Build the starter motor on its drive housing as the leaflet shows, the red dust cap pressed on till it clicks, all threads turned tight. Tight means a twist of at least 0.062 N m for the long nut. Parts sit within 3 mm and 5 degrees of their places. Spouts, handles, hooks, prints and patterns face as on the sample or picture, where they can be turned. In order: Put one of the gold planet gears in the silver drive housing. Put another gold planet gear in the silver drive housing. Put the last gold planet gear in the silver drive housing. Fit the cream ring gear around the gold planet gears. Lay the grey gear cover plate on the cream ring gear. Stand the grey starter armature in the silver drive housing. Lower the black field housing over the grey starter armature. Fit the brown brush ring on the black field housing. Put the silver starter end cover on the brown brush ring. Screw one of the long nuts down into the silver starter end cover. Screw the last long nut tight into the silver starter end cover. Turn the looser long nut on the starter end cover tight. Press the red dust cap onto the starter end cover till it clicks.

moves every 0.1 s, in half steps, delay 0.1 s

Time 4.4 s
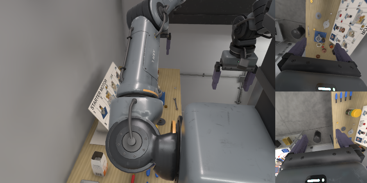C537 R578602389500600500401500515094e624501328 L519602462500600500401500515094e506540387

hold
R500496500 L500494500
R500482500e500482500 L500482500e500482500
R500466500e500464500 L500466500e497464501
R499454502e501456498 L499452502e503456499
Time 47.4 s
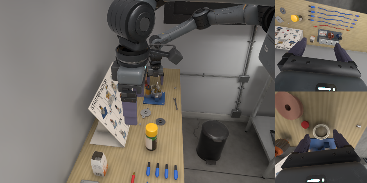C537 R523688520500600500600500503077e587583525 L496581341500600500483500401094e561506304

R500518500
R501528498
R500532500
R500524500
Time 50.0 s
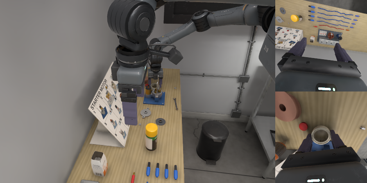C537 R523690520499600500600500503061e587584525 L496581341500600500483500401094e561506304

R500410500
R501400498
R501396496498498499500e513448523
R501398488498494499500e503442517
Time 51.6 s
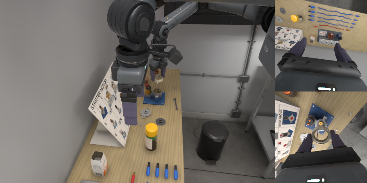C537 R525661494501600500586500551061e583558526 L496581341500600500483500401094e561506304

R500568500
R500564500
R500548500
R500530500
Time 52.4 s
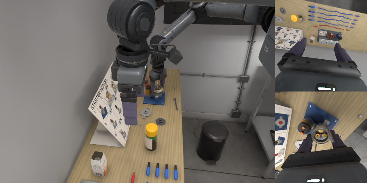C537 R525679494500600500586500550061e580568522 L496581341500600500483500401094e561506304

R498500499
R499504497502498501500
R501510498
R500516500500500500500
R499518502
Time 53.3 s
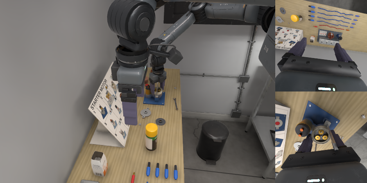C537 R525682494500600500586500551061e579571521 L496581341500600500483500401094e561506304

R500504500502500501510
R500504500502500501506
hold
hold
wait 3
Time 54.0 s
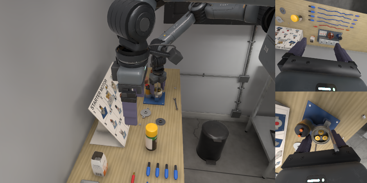C537 R525683494500600500586500551067e579571521 L496581341500600500483500401094e561506304

R500498500
hold
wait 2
R500490500
R500476500
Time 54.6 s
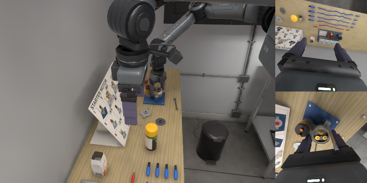C537 R525683494500600500586500551067e579571521 L496581341500600500483500401094e561506304

R499452502
R500434500
R500422500
R502420501
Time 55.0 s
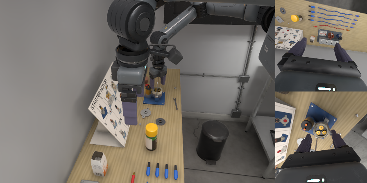C537 R525671494500600500586500551067e581566524 L496581341500600500483500401094e561506304

R500426500
R499440497502498501500
R499454487507492505500
R500468478510486507468
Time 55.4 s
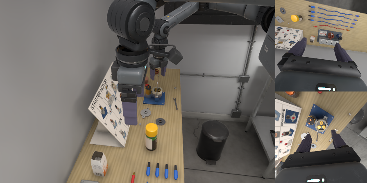C537 R525656494498600502585501552067e584558527 L496581341500600500483500401094e561506304

R497488454513482509500
R499508431517480511500e462494464
R499520412517478514500e448500448
R497524406519476515500
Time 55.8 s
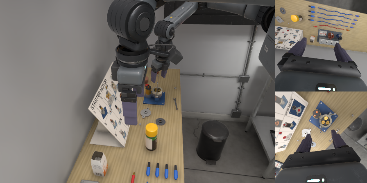C537 R525654482490599512577500564063e579556523 L496581341500600500483500401094e561506304

R497526401518474517500
R500526401516474519500
R500532408515476520500
R499538417514476519500
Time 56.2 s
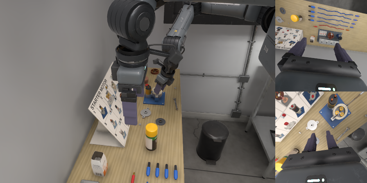C537 R524661458471593522561500579035e564560503 L496581341500600500483500401094e561506304

R500548430513474521500
R499556441513474523500e474540431
R501568457511474522500e485544441
R500572471510476521500e494550455
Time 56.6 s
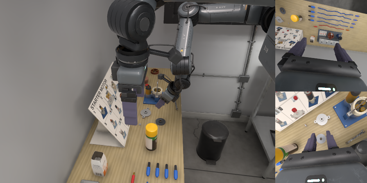C537 R523671446455586524547500588035e559567491 L496581341500600500483500401094e561506304

R501568484509480518500e501554477
R500560493506482516500e511554498
R500542500502488511500e513538509
R501524503501494506500e511524512
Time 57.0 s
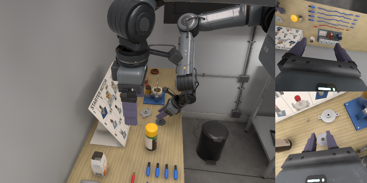C537 R523686442441578521534500594035e559579484 L496581341500600500483500401094e561506304

R499510502501496503500
hold
R500500500
hold
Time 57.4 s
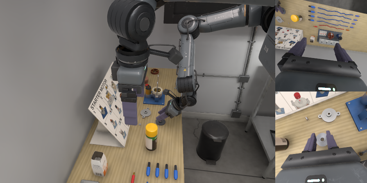C537 R523688442439576520531500595035e560582486 L496581341500600500483500401094e561506304

hold
hold
R500508500
R500516500e508518503
R501524498e512528511
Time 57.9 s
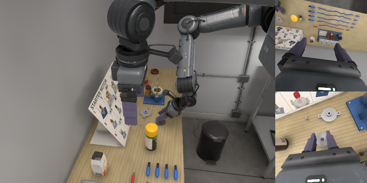C537 R523689442439576520531500595035e560582486 L496581341500600500483500401094e561506304

R502526501
R502522501
R498514499
hold
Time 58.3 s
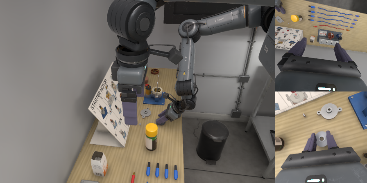C537 R523694442439576520531500595035e562586486 L496581341500600500483500401094e561506304

hold
R502500501500500500465
hold
hold
hold
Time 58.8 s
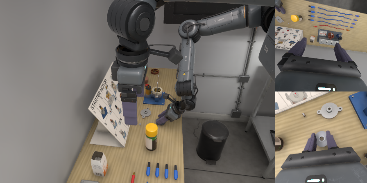C537 R524694442439576520531500595028e562587486 L496581341500600500483500401094e561506304

hold
hold
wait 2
R500488500
R499476502
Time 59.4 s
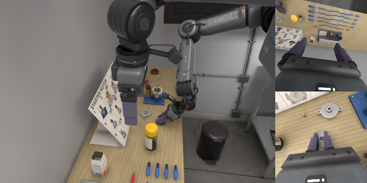C537 R524694442439576520531500595020e562587486 L496581341500600500483500401094e561506304

R500462510
R509452523500496500500
R518454548500490500500e511450566
R525464573500486500500e531448596
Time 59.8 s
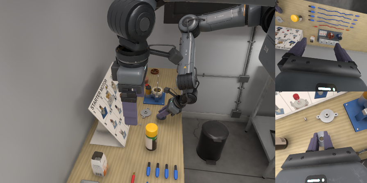C537 R525685446438576519529500596020e562582491 L496581341500600500483500401094e561506304

R529470588500484500500e547442612
R532468592500482500500e560434611
R532468592500482500500e568434602
R531470589500482500500e592454607
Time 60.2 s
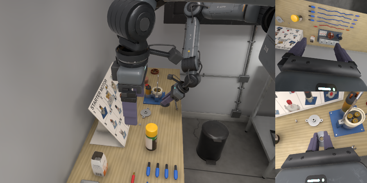C537 R533677468437577510516500599020e576566519 L496581341500600500483500401094e561506304

R531468589500482500500e629484613
R531468589499482502500e657498607
R526470583499484502500e652498582
R521476572502486501500e632502554
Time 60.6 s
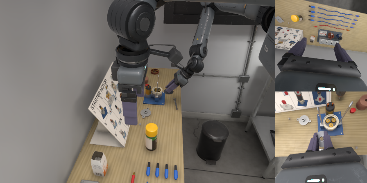C537 R539671485436577503504500600020e599564537 L496581341500600500483500401094e561506304

R505486549502490501500e589508529
R486496531500494500500e539508510
R464504514500496500500e497510498
R456512504e476512493
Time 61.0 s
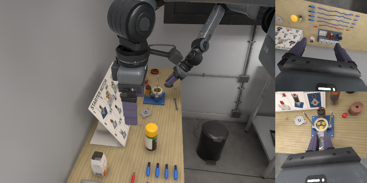C537 R539669494436576498498500600020e619565544 L496581341500600500483500401094e561506304

R453514497e465516488
R453512497e467518487
R453512497e474520489
R456512497e475522487
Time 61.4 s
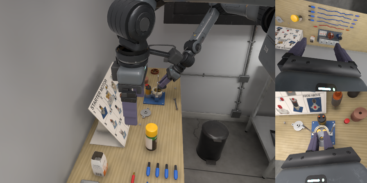C537 R528672494436576498497500600020e613568542 L496581341500600500483500401094e561506304

R470514499e482520490
R486516500
R496510499
R498502499
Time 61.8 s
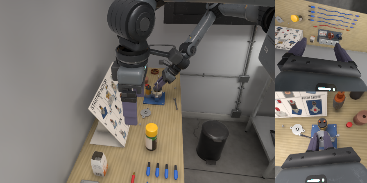C537 R523675494436577498497500600020e608572540 L496581341500600500483500401094e561506304

hold
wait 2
R499502502
R499504502
R500506500
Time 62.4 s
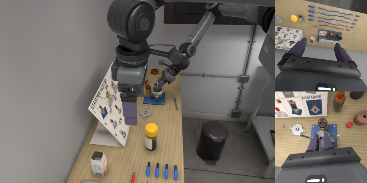C537 R523675494436576498497500600020e608572540 L496581341500600500483500401094e561506304

R500508500
R500510500
R500510500
hold
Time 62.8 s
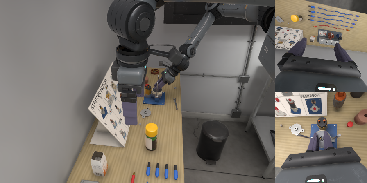C537 R522677494436577498497500600020e607573539 L496581341500600500483500401094e561506304

hold
R502502501500500500510
R502502501500500500507
hold
hold
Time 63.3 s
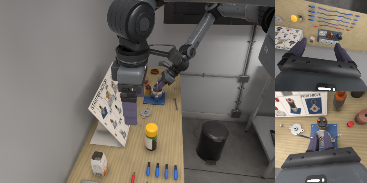C537 R523678494435576498497500600027e607574539 L496581341500600500483500401094e561506304

R500502500
hold
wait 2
R500492500
R506482499
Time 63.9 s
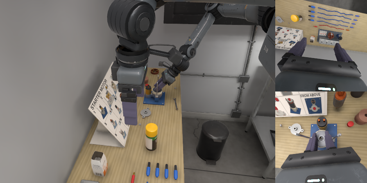C537 R523678494435576498497500600027e607573539 L496581341500600500483500401094e561506304

R522476500
R540474501
R555476504
R561476503e567494519
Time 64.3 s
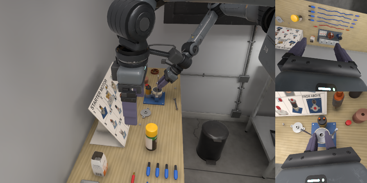C537 R527673494435576498497500600027e613571541 L496581341500600500483500401094e561506304

R558474503499502497500
R549472507501502496510
R524462511500504490500
R505454518499510480500
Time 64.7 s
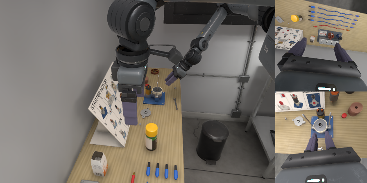C537 R540667495437577499498500600027e626569545 L496581341500600500483500401094e561506304

R485442526499514473500
R477438530500514468500
R477440530500516468500
R481448528499514473500
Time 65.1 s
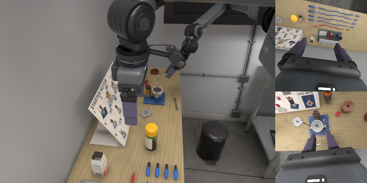C537 R538654501454589503508500600037e620562544 L496581341500600500483500401094e561506304

R486464520499510480500
R492478512499506487500
R496490502
R499498502501502498500
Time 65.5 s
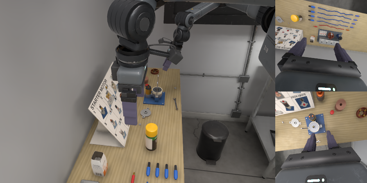C537 R536647504465594505514500599037e616559543 L496581341500600500483500401094e561506304

hold
hold
B501501500
B508501500
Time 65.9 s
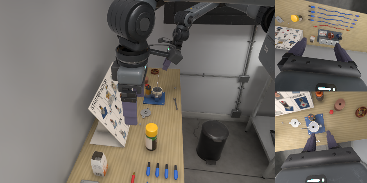C537 R536647505466594505515500599037e615559543 L496581341500600500483500401094e561506304

B521503500
B535504500
B546506501
R497498501 B554507501
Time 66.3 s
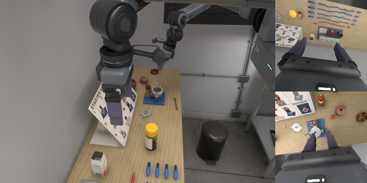C537 R525647505466594505515500599037e607559543 L486581342500600500483500401094e552506304

B558507501
B557507500
B551506500
B542505500
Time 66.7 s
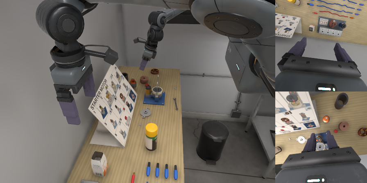C537 R499647506466594505515500599037e581559544 L460581343500600500483500401094e528506305

B530504501
B516502501
hold
hold
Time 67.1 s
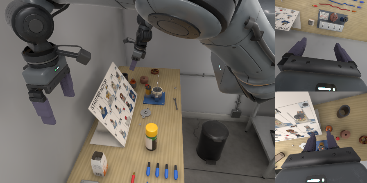C537 R487647506466594505514500599037e567559545 L449581343500600500484500401094e514506305

hold
hold
hold
R499506504499502497500
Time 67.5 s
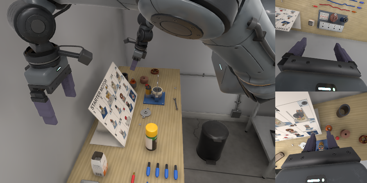C537 R488647506466594505514500599037e567559545 L450581343500600500484500401094e514506305

R499514509498504492500
R496524517497508483500
R495534525495512475500
R495542528495514472500
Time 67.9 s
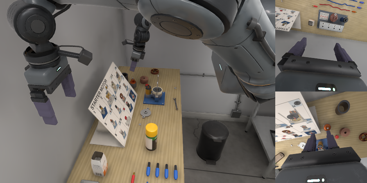C537 R487651509475597505519500598037e564559544 L449581343500600500484500401094e514506305

R496548531493516471500
R495552528494514474500
R497552522495510479500
R499542512497506486500
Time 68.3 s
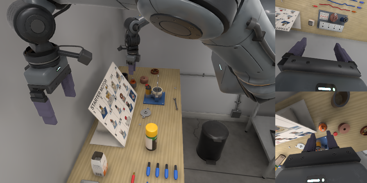C537 R486662515496600501529500596037e553562539 L449581343500600500484500401094e514506305

R500530507
R499514502
R500504500
hold
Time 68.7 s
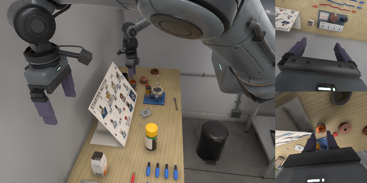C537 R486667517500600500531500595037e548565537 L449581343500600500484500401094e514506305

hold
R500512500
R500524500
R503538499
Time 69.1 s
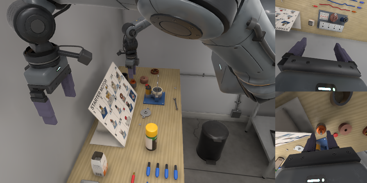C537 R486669517500600500531500595037e548565537 L449581343500600500484500401094e514506305

R502546501500502500500
R500536500
R500520500
R500508500
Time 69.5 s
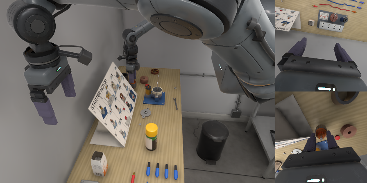C537 R486677516500600500532500595037e547569535 L449581343500600500484500401094e514506305

hold
hold
R500500500500500500463
hold
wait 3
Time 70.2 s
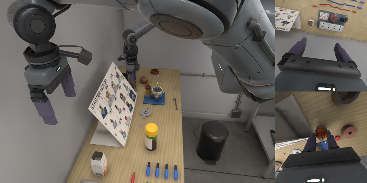C537 R486678516500600500532500595030e546570535 L449581343500600500484500401094e514506305

hold
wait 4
R502500501
hold
hold
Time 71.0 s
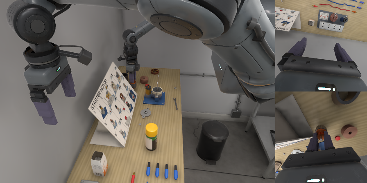C537 R486678516500600500532500595022e547570535 L449581343500600500484500401094e514506305

hold
R502488501
R502474501e504482505
R494450501e509472508
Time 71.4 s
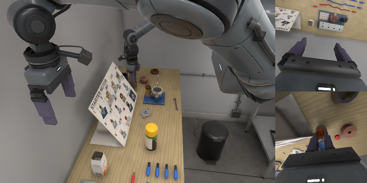C537 R487677516500600500532500595022e547570535 L450581343500600500484500401094e514506305

R494426501e514468512
R504418498500502500500e521462515
R515422493500506500500
R535434480500516500500
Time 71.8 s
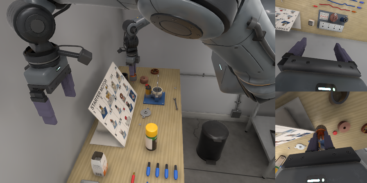C537 R488662516500600500533500594022e550563538 L449581343500600500484500401094e514506305

R556448468500526500500
R573464460498532499500
R578472457498536499500
R581476456500538500500
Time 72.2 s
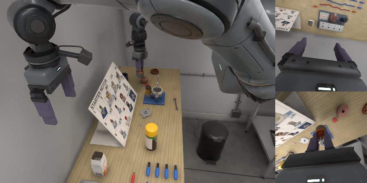C537 R503652507500600500555500584022e562560543 L449581343500600500484500401094e514506305

R582480454500536500500
R579484455498536499500
R572494459498534499500
R555516470500524500500e512502503
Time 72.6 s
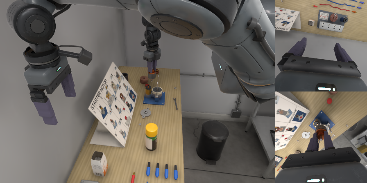C537 R518649498500600500573500568022e569560546 L449581343500600500484500401094e514506305

R535534480500516500500
R518532491
R508524498501504498500
R500512500
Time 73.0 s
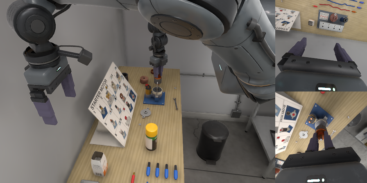C537 R525656494500600500580500560022e571562546 L449581343500600500484500401094e514506305

R498500499500500500500
hold
hold
R499496502
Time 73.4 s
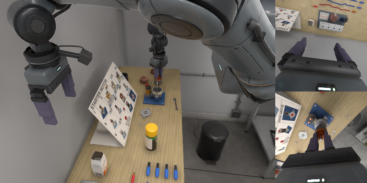C537 R525657494500600500580500559022e570562546 L449581343500600500484500401094e514506305

R499496502
hold
R497498501
R497504501
R498508499
R500512500
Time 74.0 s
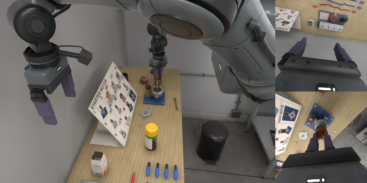C537 R525658494500600500580500560022e570563546 L449581343500600500484500401094e514506305

R499514502
R501516503
R500516500
R500514500
